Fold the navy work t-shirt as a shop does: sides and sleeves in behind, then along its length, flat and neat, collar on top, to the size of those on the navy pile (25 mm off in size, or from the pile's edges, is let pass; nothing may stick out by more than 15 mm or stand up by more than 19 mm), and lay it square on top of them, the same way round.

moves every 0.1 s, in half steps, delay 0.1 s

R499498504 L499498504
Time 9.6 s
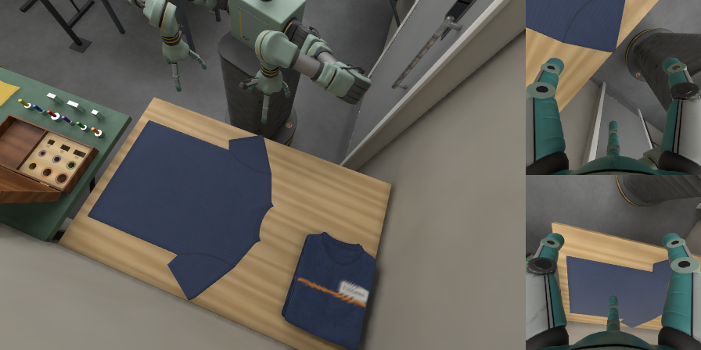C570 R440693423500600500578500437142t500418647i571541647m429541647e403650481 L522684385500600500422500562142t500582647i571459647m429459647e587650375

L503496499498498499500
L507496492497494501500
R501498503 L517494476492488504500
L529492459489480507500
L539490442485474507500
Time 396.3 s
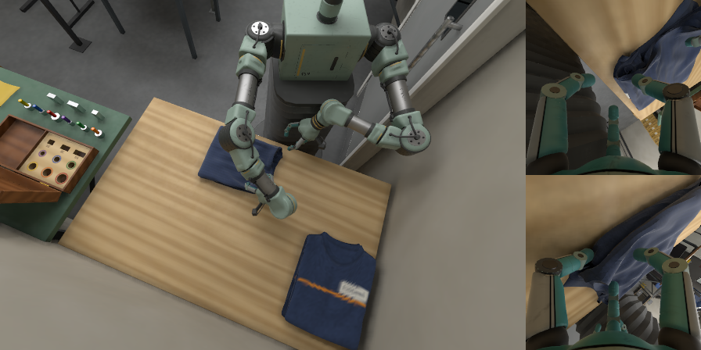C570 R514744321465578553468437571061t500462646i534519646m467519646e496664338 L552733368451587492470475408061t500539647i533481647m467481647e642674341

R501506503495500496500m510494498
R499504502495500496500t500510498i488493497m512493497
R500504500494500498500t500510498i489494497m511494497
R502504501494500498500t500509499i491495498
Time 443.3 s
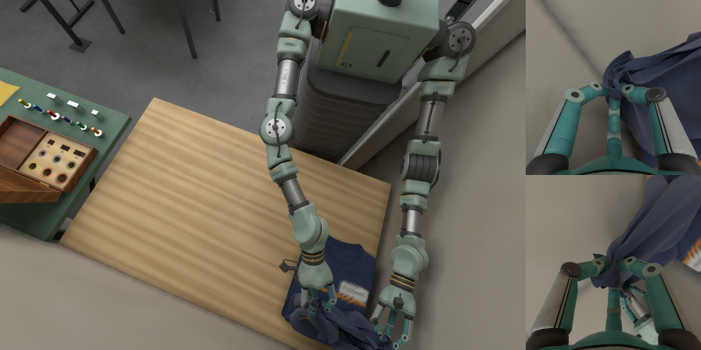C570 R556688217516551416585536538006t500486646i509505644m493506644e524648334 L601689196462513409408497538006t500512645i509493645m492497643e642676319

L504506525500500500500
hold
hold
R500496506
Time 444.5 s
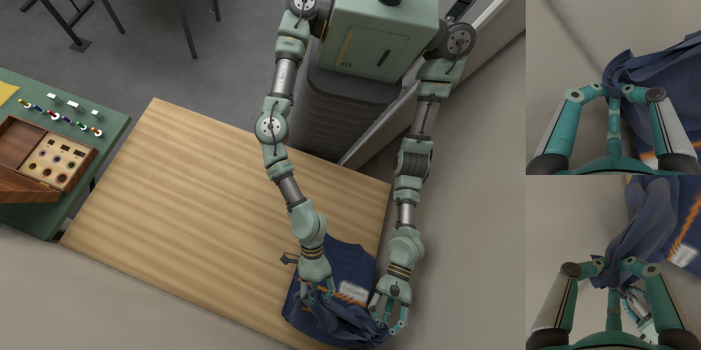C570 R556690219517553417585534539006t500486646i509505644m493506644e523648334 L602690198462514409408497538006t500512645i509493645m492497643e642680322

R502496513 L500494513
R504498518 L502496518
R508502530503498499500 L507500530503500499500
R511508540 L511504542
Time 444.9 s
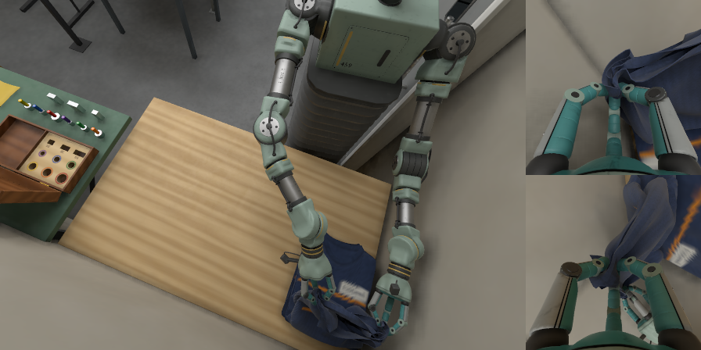C570 R557691220517553417585534540006t500486646i509505644m493506644e521649335 L602690200462514409408497538006t500512645i509493645m492497643e642682323

R515514548505496498500 L516512552
R518520553505496498500 L518518557502500501500e501550545
R518524553508496496500 L520522558e503546546
R518528551508498496500 L519526555503500499500e506542544
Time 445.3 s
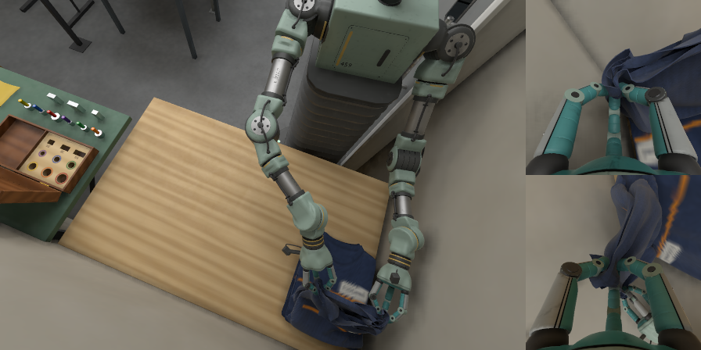C570 R560694228520556419585532542006t500486646i509505644m493506644e515652338 L605694208462515409408496538006t500512645i509493645m492497643e643691331

R516530546508498496500 L519528549
R513530541507498498500 L517530542503498499500
R510524531505498498500 L512524532
R507514522 L507516523
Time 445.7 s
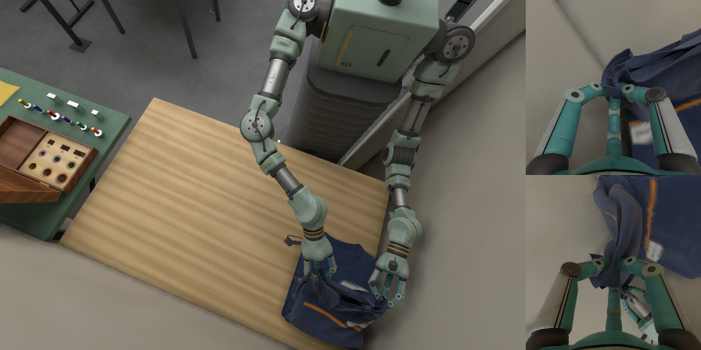C570 R562699234521559422585528544006t500486646i509505644m493506644e512655340 L608699215463517409407496537006t500512645i509493645m492497643e644698338

hold
hold
R501498504
hold
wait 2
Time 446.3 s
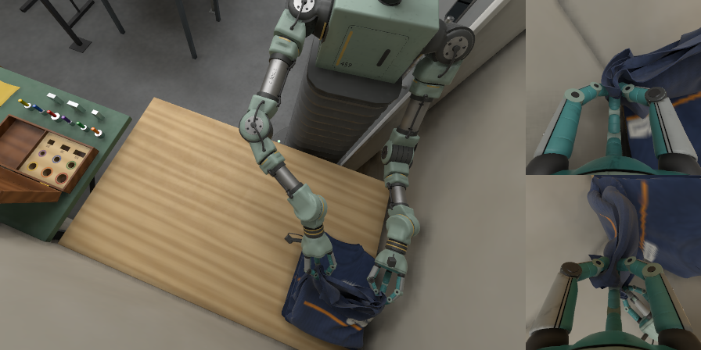C570 R563701235522559422585528545006t500486646i509505644m493506644e512656340 L609700217463517409407496537006t500512645i509493645m492497643e645699340

hold
R501498503 L500498500
R502500501 L501498498
hold
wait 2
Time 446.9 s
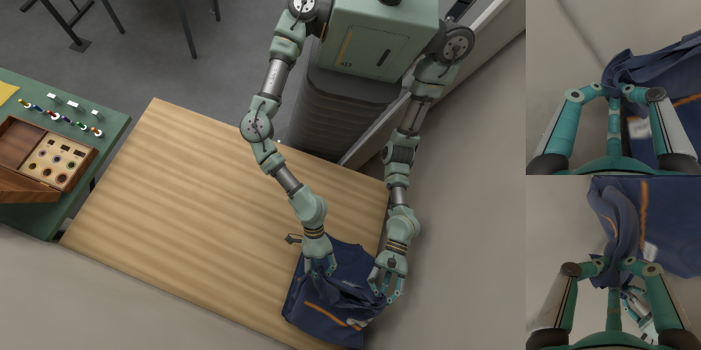C570 R563701235522559422585528545006t500486646i509505644m493506644e512656340 L609701216463517409407496537006t500512645i509493645m492497643e645698339

R499496504
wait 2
R501496504499498502500 L501498504499502496500
R502496507499498504500 L500498506497502490500
R502498511498496506500 L502498511492504480500
R505498517499494510500 L503496516488504473500
R505498521498492512500 L508496520485506463500
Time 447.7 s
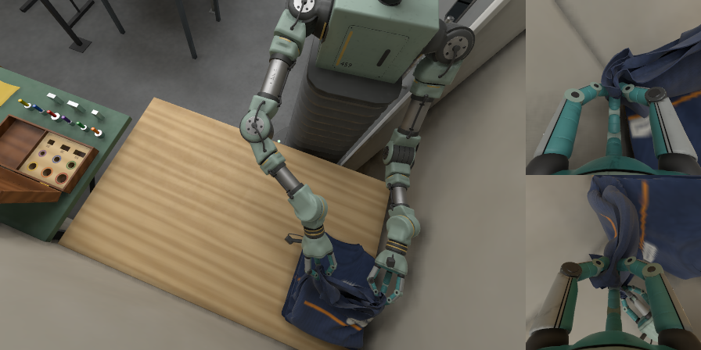C570 R563701236522559422583530546006t500486646i509505644m493506644e512656340 L609701217463517409408506539006t500512645i509493645m492497643e647699340

R507496522497490516500 L507498522483508458500
R505498521497490516500 L509498522483508458500
R506500519497490514500 L505500521483508462500e512506508
R505498515497492509500 L505496517486506472500
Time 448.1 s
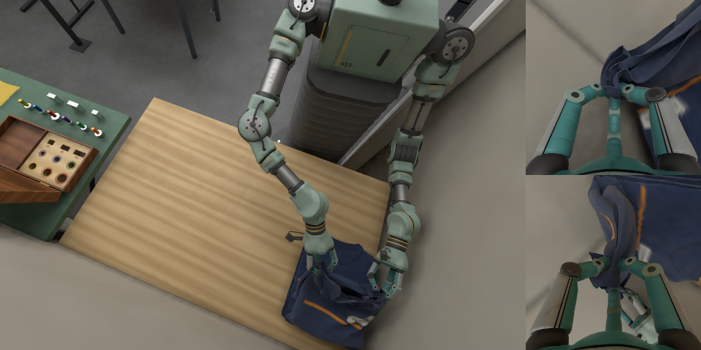C570 R564701238521560422578538550006t500486646i509505644m493506644e510655341 L610701220463518409413528541006t500512645i508493645m491497643e652700342

R504498512498494506500 L502498511492504480500
L499496508
hold
hold
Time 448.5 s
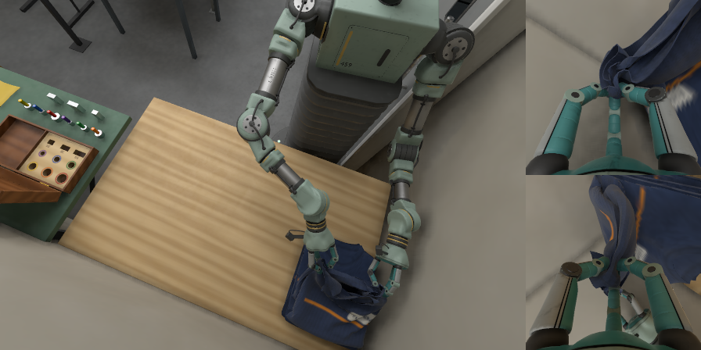C570 R565702240521560423575541552006t500486646i509505644m493506644e510655341 L611701221463517409418539541006t500512645i508493645m491498643e652701343

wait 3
R498492499497500501500 L498492499496500499500
R496488494 L496488494494500498500
R493480485495500502500 L491480482491500497500
R490474475492502504500e517488489 L488474473489500496500
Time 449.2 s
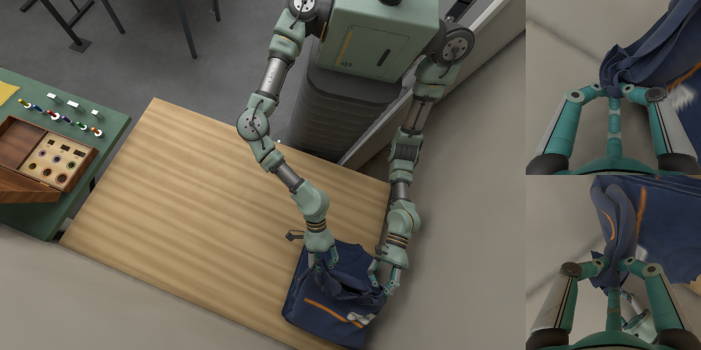C570 R565701239521559422575542552006t500486646i509505644m492506644e510654340 L610701221463516409418541540006t500512645i508493645m491498643e651700342

R486466468488502504500e517484487 L485464463487500494500
R483460462487502506500 L483458458487500494500
R480456459485502505500 L480454455492500493500
R481454457487502506500 L480454455496500494500
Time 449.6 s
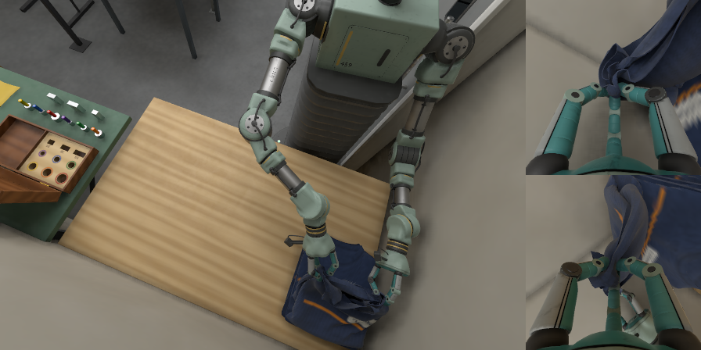C570 R562695232518554418574547548006t500486646i508505644m492506644e512651339 L608695213463511408420547537006t500512645i508493645m491498643e649695335

R483454458487502506500 L480452455498500495500
R482454460490504505500 L482452455498500495500
R483456464490504505500 L484454461
R485460469490504503500 L487458466
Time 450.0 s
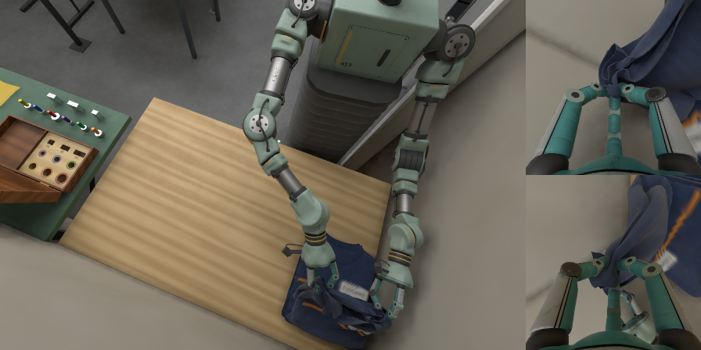C570 R559689225516550415573552544006t500486646i508505644m492506644e516648336 L605688206464510407421549537006t500512645i508493645m491498643e646687327

R490468480492504504500 L490468475
R492478487 L493476485
L496486494
hold
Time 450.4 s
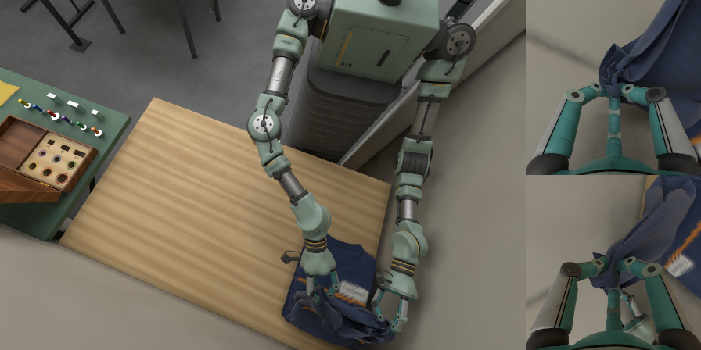C570 R557684220513547413573555541006t500486646i508505644m492506644e518647335 L603684201464510407421550537006t500512645i508493645m491498643e645683323

hold
L499494504
hold
hold
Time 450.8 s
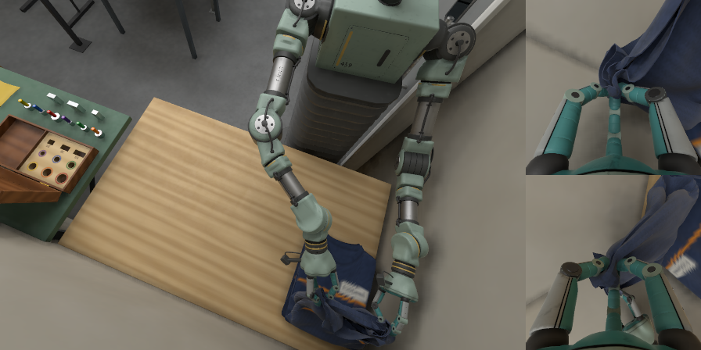C570 R557684220513547413573555540006t500486646i508505644m492506644e518646335 L603683200464510407421550537006t500512645i508493645m491498643e645682323

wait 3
R499490502 L497490501
R498484499 L496484499497500501500
R496472494 L493472491497500503500
R495464490499500497500 L490464486496500505500
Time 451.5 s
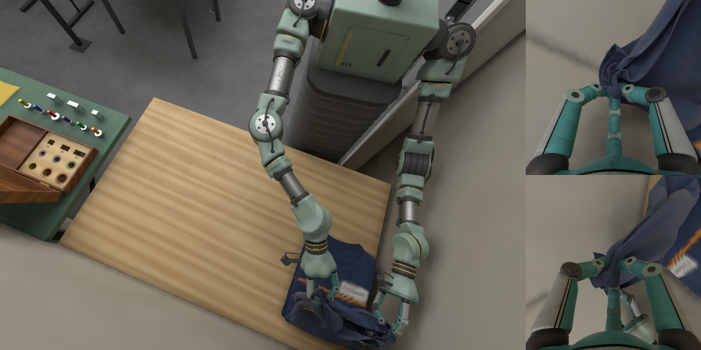C570 R557682219513547413573555540006t500486646i508505644m492506644e519645335 L603682199464510407421549536006t500512645i508493645m491498643e644681322

R493452489 L489450482494500506500
R494446492501500496500 L490444486493502508500
R498438499 L494438494491502507500
R501436509503502497500e501454492 L499436504491502507500
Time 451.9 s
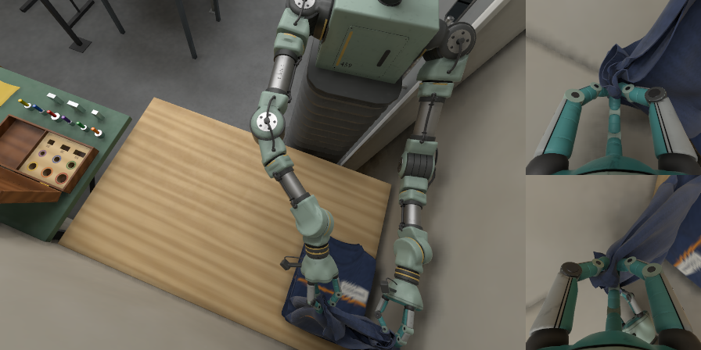C570 R556674217514547413574554541006t500486646i508505644m492506644e519640333 L601674196463505407419547535006t500512645i508493645m491498643e644676318

R505432521 L501432515490500505500
R509432529503502497500 L504432525488500504500
R511440536503502497500 L508442532488500504500e494520513
R513452541505500498500 L511452536488500504500e499524516
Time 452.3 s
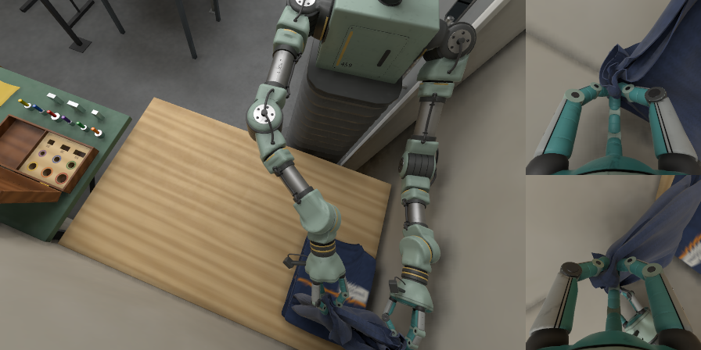C570 R557664220514548413575552541006t500486646i508505644m492506644e516632334 L602663198463498407418547532006t500512645i508493645m491498643e644678320

R513468543505500498500 L513468541490500505500e501530522
R514478545505500498500 L515478543490500505500e507530523
R518486551506502496500 L515486548490500505500e509536529
R521488556506502496500 L516490552490500505500e506538532
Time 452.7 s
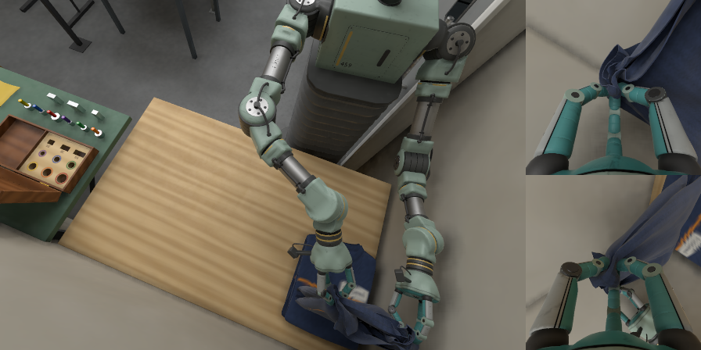C570 R560660227514551415576549542006t500486646i508505644m492506644e511629335 L604659204463492408416546530006t500512645i508493645m491498643e645684325

R523490561506502496500 L519490560492500506500e504544537
R522492565508500496500 L521490562492500506500e505544542
R523494563508500496500 L523492563492500504500
R519494560 L520494558493500502500
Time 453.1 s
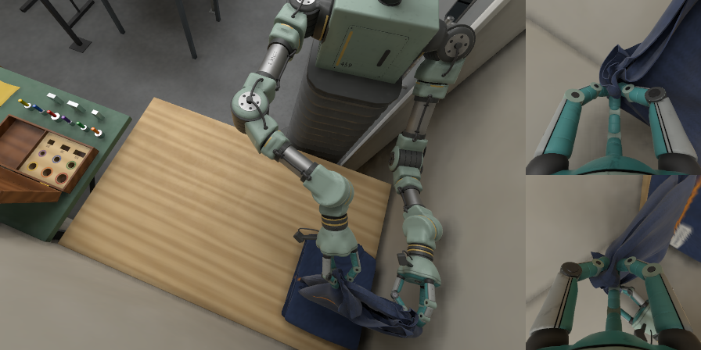C570 R564659236515553417578546543006t500486646i508505644m492506644e506627337 L608658214463487408415545528006t500512645i508493645m491498643e646692332

R518494546505500498500 L516496546495500502500
R513496534 L512496532
L506496519
hold
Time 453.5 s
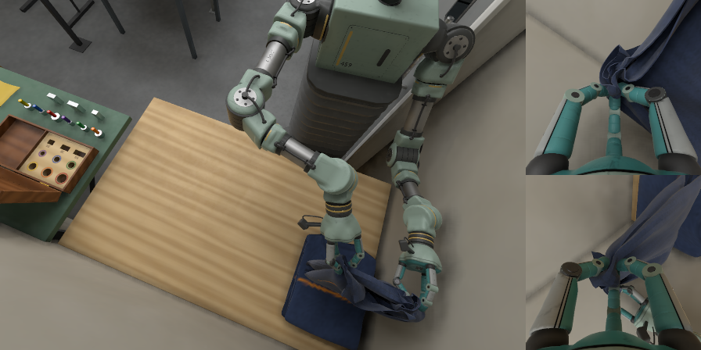C570 R566659243515555418578544544006t500486646i509505644m492506644e504626338 L610658220463484408415545527006t500512645i508493645m491498643e647696336

hold
hold
hold
hold
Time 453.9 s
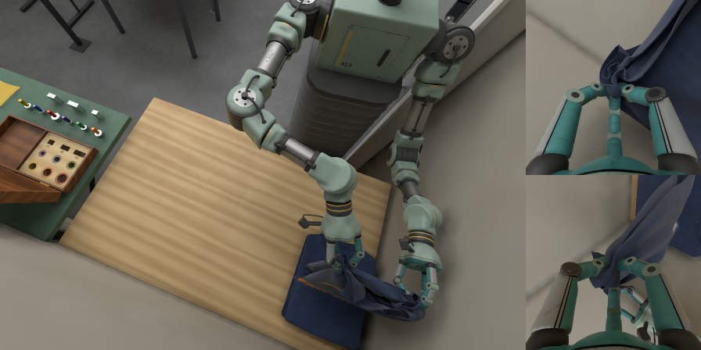C570 R566659243515555418578544544006t500486646i509505644m492506644e504626338 L610658220463484408415545527006t500512645i508493645m491498643e648696337

hold
hold
hold
hold
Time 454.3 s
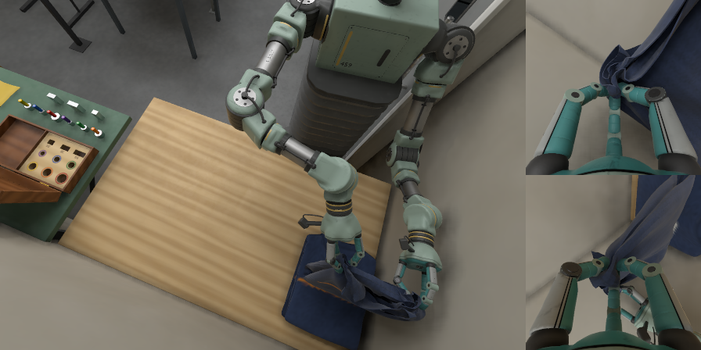C570 R566659243515555418578544544006t500486646i509505644m492506644e504626338 L610658220463484408415545527006t500512645i508493645m491498643e648696337

hold
hold
hold
hold
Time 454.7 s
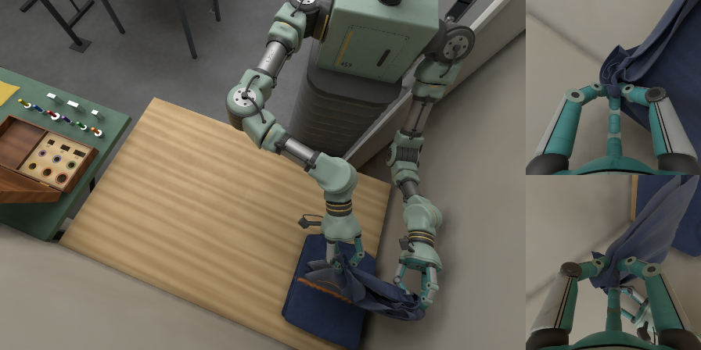C570 R566659243515555418578544544006t500486646i509505644m492506644e504626338 L610658220463484408415545527006t500512645i508493645m491498643e647696337

hold
hold
hold
hold
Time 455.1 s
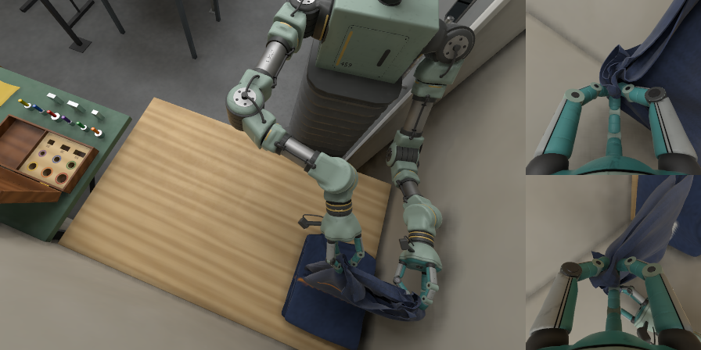C570 R566659243515555418578544544006t500486646i509505644m492506644e504626338 L610658220463484408415545527006t500512645i508493645m491498643e647696337

hold
hold
hold
hold
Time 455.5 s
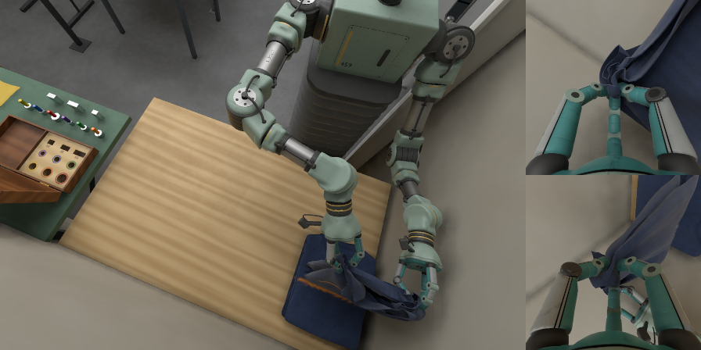C570 R566659243515555418578544544006t500486646i509505644m492506644e504626338 L610658220463484408415545527006t500512645i508493645m491498643e647696337

R486496468499506502500 L482496460505500504500
R474496429498512506500 L465494418513502506500
R459498393493512508500 L450492381518502508500
R457500392489508507500e571514472 L453496384520502509500
R479500457495502502500e530506487 L480496453510500508500
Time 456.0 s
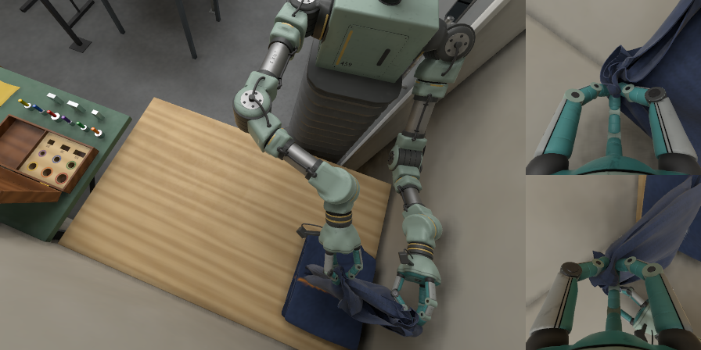C570 R561659228509554416579547539006t500486646i509505644m493506644e513627334 L604658204463490408413539531006t500512645i508493645m491497643e643683324

R511494540503500497500e486490504 L514496539499500508500i491507494
R537492606511500493500e457484515 L539496607491500507500
R541490620513500494500e461482516 L545492621487500508500
R518492553505500498500e490494505 L518490553493500502500e507528528
